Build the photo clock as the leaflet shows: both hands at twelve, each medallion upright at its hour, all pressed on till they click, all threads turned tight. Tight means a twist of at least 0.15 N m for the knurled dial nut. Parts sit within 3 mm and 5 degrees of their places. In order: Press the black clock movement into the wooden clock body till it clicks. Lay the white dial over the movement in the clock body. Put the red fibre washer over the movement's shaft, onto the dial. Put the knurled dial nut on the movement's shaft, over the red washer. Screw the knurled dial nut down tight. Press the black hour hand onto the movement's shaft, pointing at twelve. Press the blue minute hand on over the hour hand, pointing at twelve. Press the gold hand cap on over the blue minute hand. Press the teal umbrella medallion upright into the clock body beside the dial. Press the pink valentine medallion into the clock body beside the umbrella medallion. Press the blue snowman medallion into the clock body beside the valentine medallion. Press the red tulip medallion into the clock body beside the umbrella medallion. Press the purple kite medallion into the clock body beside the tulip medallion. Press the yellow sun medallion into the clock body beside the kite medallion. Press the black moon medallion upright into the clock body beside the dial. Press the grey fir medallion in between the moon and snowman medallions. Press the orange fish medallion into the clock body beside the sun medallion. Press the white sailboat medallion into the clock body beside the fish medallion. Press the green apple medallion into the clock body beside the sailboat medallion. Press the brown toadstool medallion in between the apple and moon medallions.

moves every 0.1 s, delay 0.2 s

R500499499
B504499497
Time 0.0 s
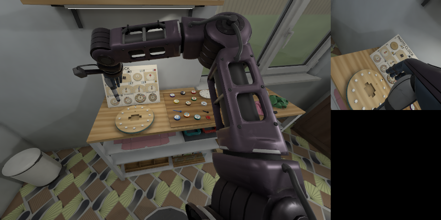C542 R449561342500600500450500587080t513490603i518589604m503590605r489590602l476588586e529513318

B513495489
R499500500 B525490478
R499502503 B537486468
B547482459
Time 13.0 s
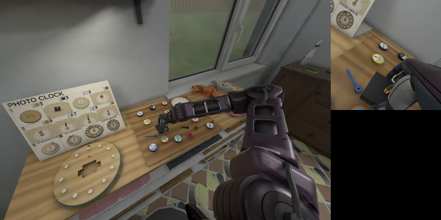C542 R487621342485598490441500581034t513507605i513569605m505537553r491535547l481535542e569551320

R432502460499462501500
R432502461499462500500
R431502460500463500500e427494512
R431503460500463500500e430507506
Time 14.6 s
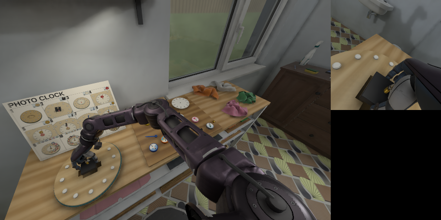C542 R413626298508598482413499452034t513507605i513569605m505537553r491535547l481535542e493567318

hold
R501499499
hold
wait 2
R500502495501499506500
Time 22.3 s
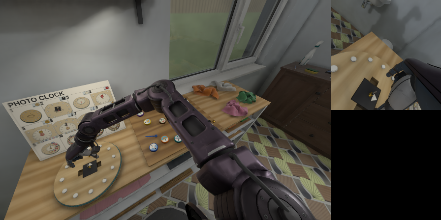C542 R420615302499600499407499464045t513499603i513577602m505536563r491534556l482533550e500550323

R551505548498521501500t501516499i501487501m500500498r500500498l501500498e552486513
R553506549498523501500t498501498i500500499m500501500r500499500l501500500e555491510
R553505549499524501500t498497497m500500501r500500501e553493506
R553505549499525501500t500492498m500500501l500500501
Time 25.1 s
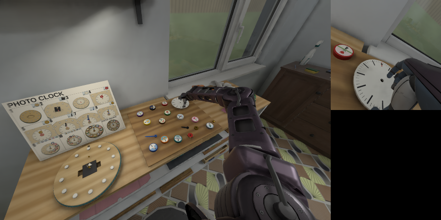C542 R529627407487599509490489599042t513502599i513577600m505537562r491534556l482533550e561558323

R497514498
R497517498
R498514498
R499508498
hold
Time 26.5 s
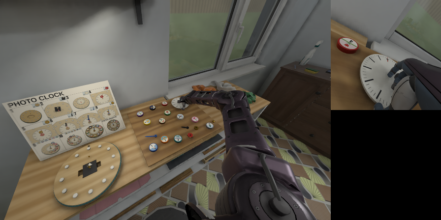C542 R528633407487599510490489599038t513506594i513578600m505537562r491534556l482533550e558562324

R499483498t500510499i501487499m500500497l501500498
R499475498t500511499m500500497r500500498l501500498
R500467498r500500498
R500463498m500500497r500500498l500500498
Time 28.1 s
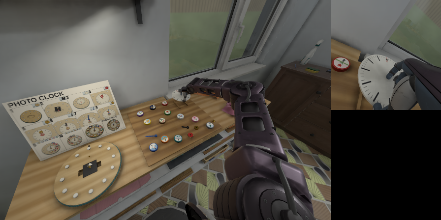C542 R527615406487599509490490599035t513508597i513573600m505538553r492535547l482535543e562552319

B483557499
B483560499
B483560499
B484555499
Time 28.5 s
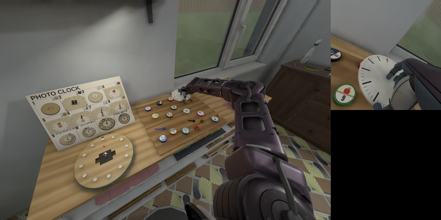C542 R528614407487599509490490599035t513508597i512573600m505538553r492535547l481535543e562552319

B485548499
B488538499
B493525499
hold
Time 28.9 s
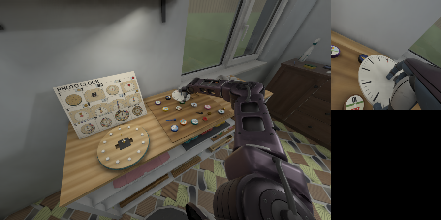C542 R528614407487599509490489599035t513508597i512573600m505538553r492535547l481535542e564553321

hold
hold
hold
hold
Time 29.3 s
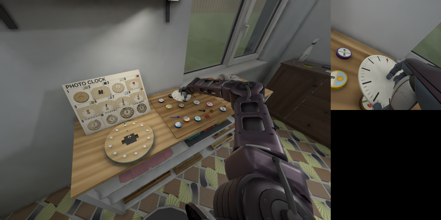C542 R528615407487599509490490599035t513508597i512573600m505538552r492535547l481535542e564553322

hold
hold
hold
hold
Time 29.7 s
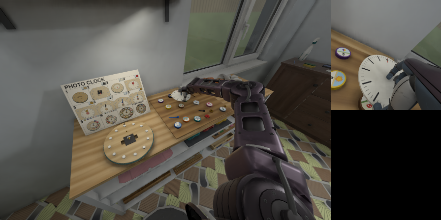C542 R528614407487599509490490599035t513508597i512573600m505538552r492535547l481535542e564553322

hold
R490498489
R480498479
R471497468
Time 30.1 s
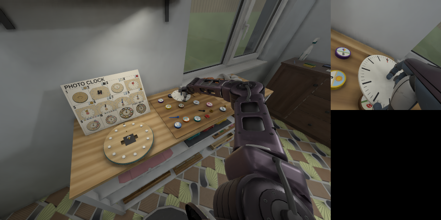C542 R527614406487599509490490599035t513508597i512573600m505538552r492535547l481535542e565552322

R466496464500500500500
R463497461499500500500
R462498460
R462499460e496497502
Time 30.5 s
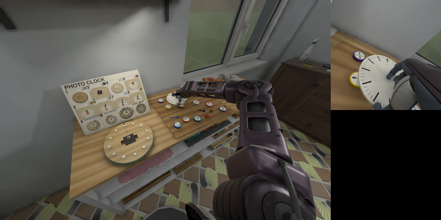C542 R515613393487599509490490599035t513508597i512573600m505538552r492535547l481535542e568551320

R462499461e492496504
R462500461499499500500e488497506
R462500460e485497507
R462501460499500500500
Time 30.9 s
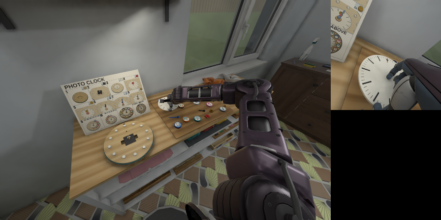C542 R500613378487599508490490599035t513508597i512573600m505538552r492535547l481535542e565550321

R462501461499500500500t499509498i501490499r500501500
R462502461
R462503461499500500500
R462503460499500500500e467500510
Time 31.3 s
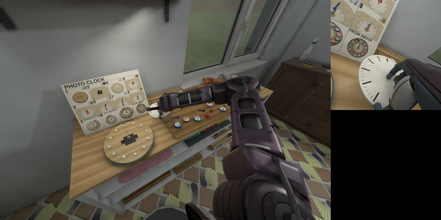C542 R486614363487599507490491599035t513508596i513573600m505538552r492536547l481535542e557549325

R462502460e462499509
R462502460e457489508
R463502461499500500500e448481504
R462500461e442473500
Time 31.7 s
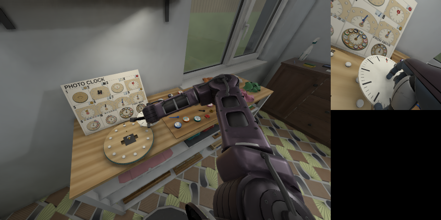C542 R471615348487599506490492599035t512508596i513573600m505538552r492536547l481535542e542549329

R463501461e441474495
R463500461499500500500e440477490
R466502463e444478486
R475506472e455485486
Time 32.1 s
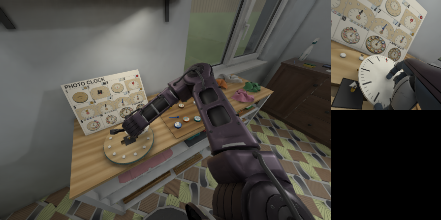C542 R457616333487599505490493599035t512508596i513573600m505538552r492536547l481535542e519539327

R484510483e471496491
R493509492
hold
hold
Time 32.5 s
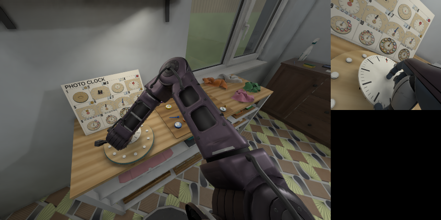C542 R450619325487599505490494599035t512508596i513573600m505538552r492536547l481535542e506537324

hold
R500504496500500501500t502509499i501489499
R500509494
R500512495500500501500
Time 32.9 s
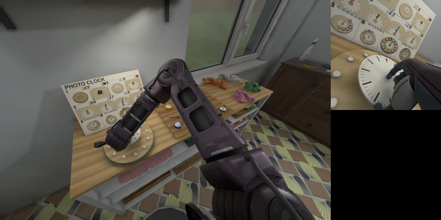C542 R450620325487599505490494599035t512508596i513573600m505538552r492536547l481535542e506537324

R500509497
R500506499
hold
hold
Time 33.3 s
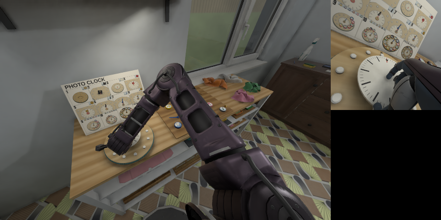C542 R450623324486599505490493599035t513508596i513573600m505538552r492536547l481535542e505540324

hold
R500503498t500505500i500495500
R501502497t500501500i500500501
R501501496t500499502i500501502
R500499498t500496503i500502501m500500501r500500501l500500501
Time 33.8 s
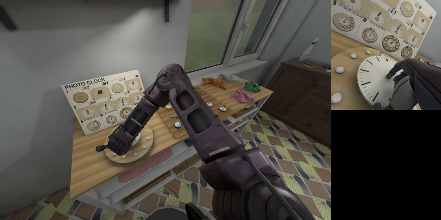C542 R450623324486599506490493599035t513508596i513573600m505538552r492536547l481535542e505541324

R499495498t500496503i500502500m500499503r500498502l500499502
R499493499i500501499
R499487499499501496500t500498500i500501499m500499504r500499504l501499503e499486497
R499482500497501491500t499498500i499502500m500500505r500499503l501499503e495480493
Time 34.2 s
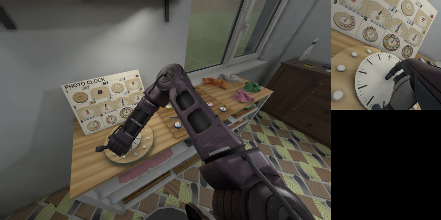C542 R450623323486599505490494599038t513505599i513574601m505537554r492535548l481534544e505540324

R498480499496501489500t499498500i499502500m500500505
R498483498497500490500m500500504r500500502
R499489498498500494500t500499500m500500503r500500502l500500501
Rl500500501
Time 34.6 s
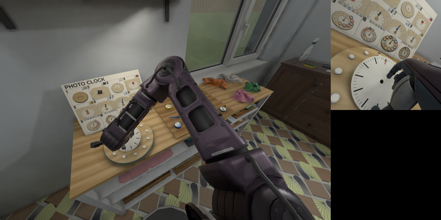C542 R450616323496600501491499600040t513503599i512576600m505537560r492534551l482533547e504533321

Rt500499500r500500502l500500501
Rl500500501
Rr500500502l500500501
R499503493l500500501
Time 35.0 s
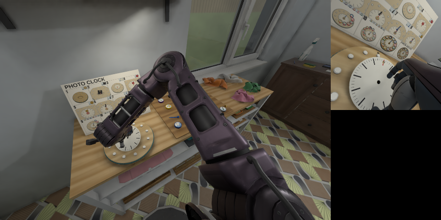C542 R450614323500600500491500600042t513502599i512576600m505536562r492534554l482533548e504532321

R499508483500501500500l500500501
R499514471500502500500l501500501e479504492
R500519462500503500500e468503485
R500522461501503500500e466507484
R500524467500503500500e468512484
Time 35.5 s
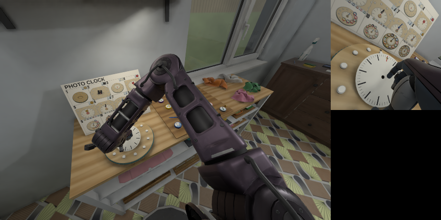C542 R450618316500600500493500600042t513502599i512576600m505537562r492534555l482533549e496533318

R500522478500502500500e479517491
R500520489e490518498
R500514496e497516502
R500507501
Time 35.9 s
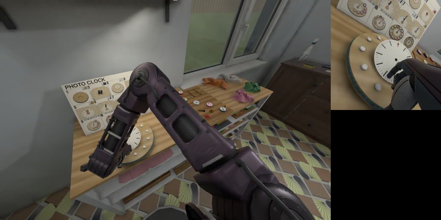C542 R450627305500600500496500600042t513502599i512576600m505537562r492534555l483533550e488539315

R500502503
R500500504
R501500504
R501500505
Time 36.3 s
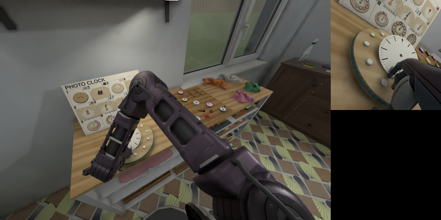C542 R450631306500600500496500600042t513502599i512576600m505537562r492534555l483533550e488542315

R501500505
R501500504i500501500
R500500503
Ri501502499
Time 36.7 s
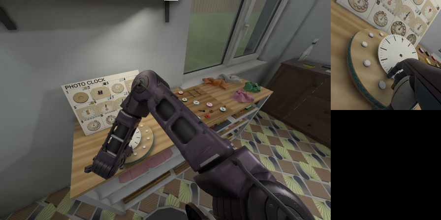C542 R450631308500600500496500600041t513502599i512576600m505537562r492534555l483533550e489542316

hold
hold
Ri500501500
R500499499
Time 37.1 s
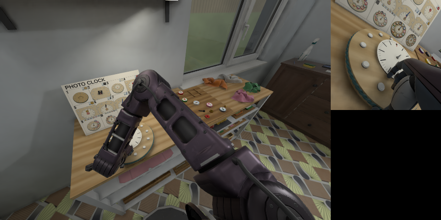C542 R450631308500600500496500600042t513502599i513576599m505537562r492534555l483533550e489541316

R500497497
R500490497i499501501
R500480499
R500471507
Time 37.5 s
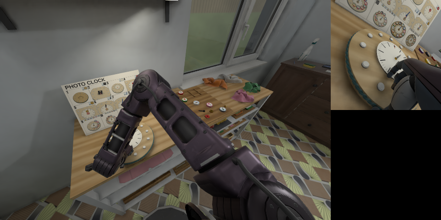C542 R451630308500600500496500600042t513502599i513577600m505537562r492534555l483533550e490541316

R498468520i500499500e519473503
R498472528
R498480528
R498487522
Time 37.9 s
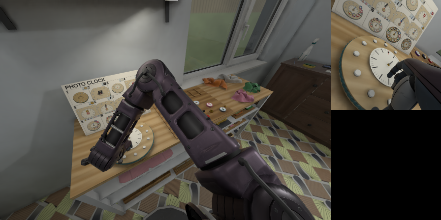C542 R450619313500600500496500600042t513502599i512577600m505537562r492534555l483533550e496531317

R499494511
R499498503
hold
hold
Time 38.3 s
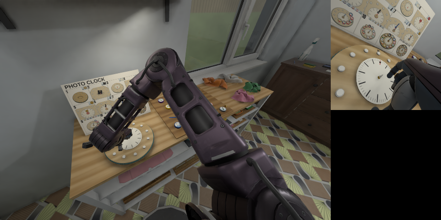C542 R450614320500600500496500600042t513502599i512577600m505537562r492534555l483533550e499529318

R499504510t500496504i500506505
R499508521t500488504i500510504
R499511531t501490503
R499513532t501493501i501505500
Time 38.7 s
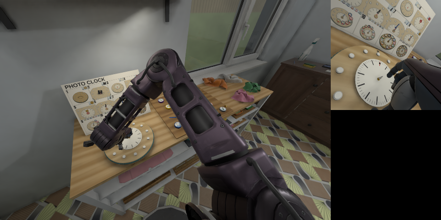C542 R449616324500600500496500600051t513497603i512584604m505537562r492534555l483533550e500531320

R499517526t500497500
R500521516e502524507
R500521507e501524506
R500518502
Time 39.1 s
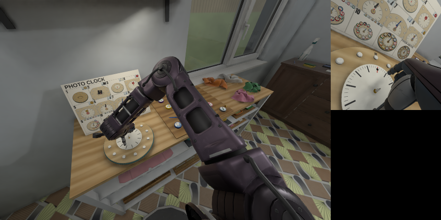C542 R449623334500600500496500600061t513489603i513589604m505537562r492534555l483533550e503537322

R500512499
R500508499500499500500
R500504498500497500500
R500502499500495499500
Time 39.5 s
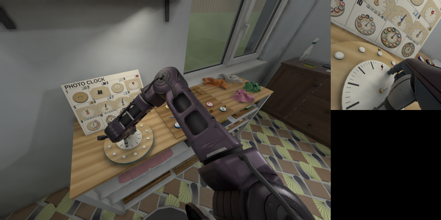C542 R449628335500600500496500600061t513489603i513590604m505537562r492534555l483533550e503543323

R500500499500495500500
R499495499500496500500
R499483499
R499470499
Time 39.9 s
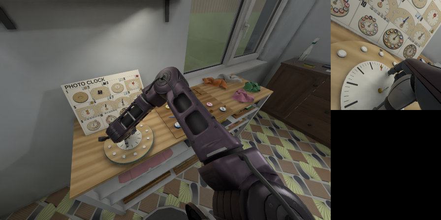C542 R449628335500600500490500600061t513489603i513589604m505537562r492534555l483533550e504542324

R500467498e508475497
R500471498e505478496
R500482499
hold
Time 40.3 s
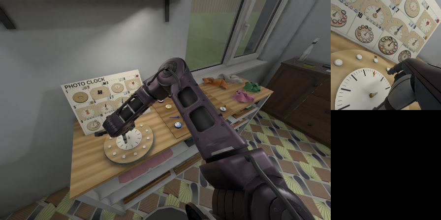C542 R449617335500600501489499599061t513489603i513589604m505537562r492534555l483533550e506534323

hold
hold
R513500503500499500500t500509500i500492500
R528500509500497500500t500513497i500489497
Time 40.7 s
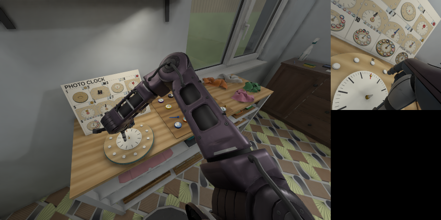C542 R449615335500600500489500599061t513489603i513589604m505537562r492534555l483533550e507533323

R549501518500495500500t500513494i500485489
R562501523500494500500i500488487e572507512
R569502525499494500500i500490491e589521509
R571503525499494500500t495492496i500497496e597533500
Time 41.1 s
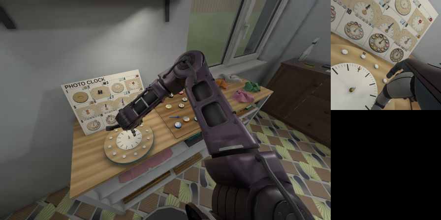C542 R465615341500600500484500599031t518510603i513571595m505537562r492534555l483533550e525533326

R571504526500494499500t498488498i499501499e597538488
R571504526501493499500t499503501i501491498m500500499r500500499l500500499e587534477
R572505526501493499500t499496500i500498500m500500501r499500500l500500501e578527468
R572506526500494500500t500505494m500500501e567521463
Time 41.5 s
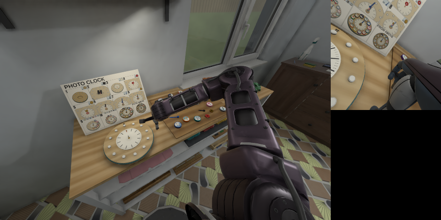C542 R492616352500600500475500597037t513502604i513567591m505537562r492534555l483533549e561546323

R571508526500494500500t500506486m500500501r500500501l500500501e557519461
R571507527500494500500t500508488
R570508526500493499500t500509495i501496499m500500499
R570508526500493500500t501513502i503485495m500500498r500500498l500500498
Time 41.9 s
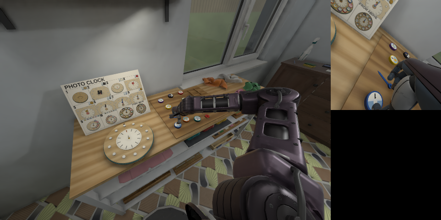C542 R520620362500600500467500594028t513510593i513566591m505536563r492534556l482533550e584553309

R570510526501493500500t500501499i500501500m500500499r500500499l500500499
R570511526501493500500l500500501
R568511525500493499500m500500501r500500501l500500501
R564510524500494499500
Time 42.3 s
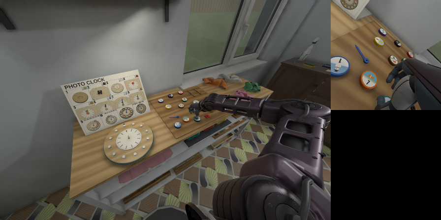C542 R548624373499600500458500591021t513516592i514562591m505536562r492534555l482533549e592556300

R550508519501495499500
R534505513501496500500
R517502507
hold
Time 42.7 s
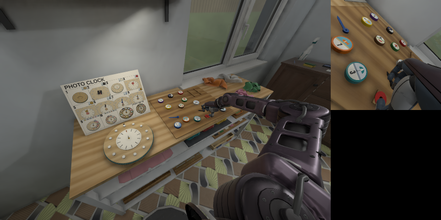C542 R569627381500600500452500588025t513513591i513566591m505537562r492534555l482533550e591557301

hold
hold
hold
hold
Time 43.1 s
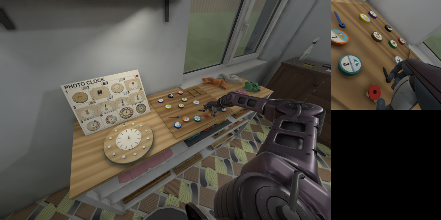C542 R571627382500600500452500587025t513513591i513566591m505537562r492534555l482533550e590557302

R498499499
hold
R498499499
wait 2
R498508499
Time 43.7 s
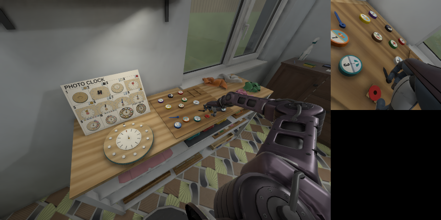C542 R570627382500600500451500587025t513513591i513566591m505537562r492534555l482533550e590557302

R497518499
R497521499
R498517500
R499509499
hold
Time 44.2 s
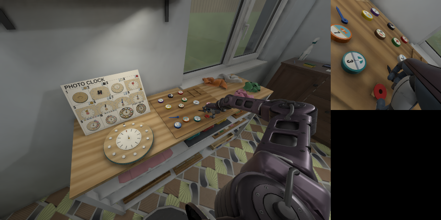C542 R570634382500600500451500587025t513513591i513566591m505537562r492534555l482533550e588559304

hold
R499499499
hold
Rt500505500i500495501
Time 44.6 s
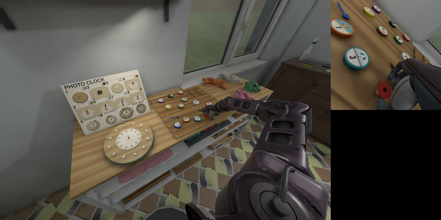C542 R570635382500600500451500587025t513513591i513566591m505537562r492534555l482533550e588559305

hold
Ri501495500
Ri501495500
Rt501501500i501495500
Rt501501500i501495500
